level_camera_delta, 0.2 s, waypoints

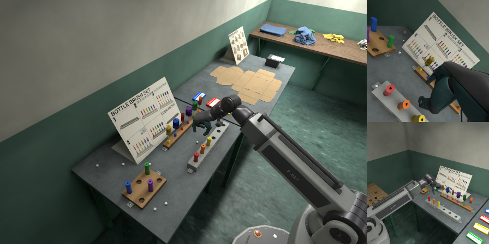R 122 704 725, 1 100 0, -91 1 42, 17, tips 15 22 122, 15 73 123, 6 35 86, -9 31 78, -18 32 70. Base. Camera 874, 4 66 75, 100 -6 0

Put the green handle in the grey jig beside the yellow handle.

R410480450500499501499t500500500i499500501m501501500r500500500l501500500 B500500500
